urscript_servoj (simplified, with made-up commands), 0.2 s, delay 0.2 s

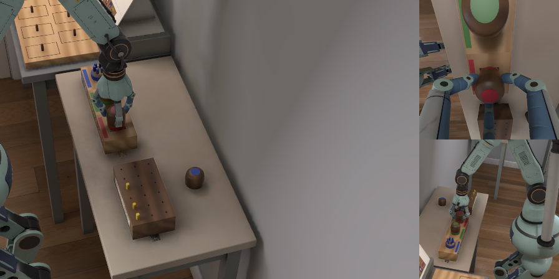R joints -7 19 124 -2 29 41, 371 44 94, -1 0 -100, 84 -54 0, 46, tips 0 -30 146, 27 17 146, -27 16 146. Torso joints 271. Base. Camera 85 -1274 1427, 28 63 -72, 94 -33 7
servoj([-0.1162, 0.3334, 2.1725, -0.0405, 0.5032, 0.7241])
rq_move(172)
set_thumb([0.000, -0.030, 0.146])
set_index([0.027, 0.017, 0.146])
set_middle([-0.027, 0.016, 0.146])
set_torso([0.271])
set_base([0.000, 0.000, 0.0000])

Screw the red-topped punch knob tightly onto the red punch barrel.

servoj([-0.1187, 0.3366, 2.1716, -0.0378, 0.4967, 1.5765])
rq_move(199)
set_thumb([0.000, -0.014, 0.141])
set_index([0.009, 0.005, 0.138])
set_middle([-0.007, 0.004, 0.137])
